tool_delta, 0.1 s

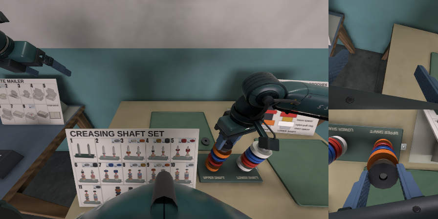R 208 335 207, 0 100 0, -96 0 -29, 44. L -409 164 388, 0 79 61, 100 0 0, 110. Base. Head 0 41. Camera 1361, 0 66 75, 100 0 0

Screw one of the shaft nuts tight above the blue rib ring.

R500500500500500555490 L500500500
